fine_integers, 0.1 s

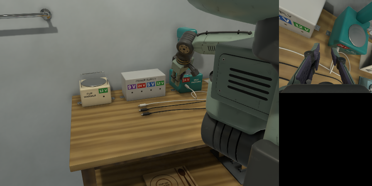R 768 -337 105, 51 -31 -80, 1 -93 37, 30. Base. Camera 32 341 458, 78 -48 -39, -54 -84 -3
76756,-33689,10503,26749,1606,7369,2979,0,0,0

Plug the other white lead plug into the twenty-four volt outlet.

77068,-31519,10803,25572,3304,8126,2980,5,0,-1
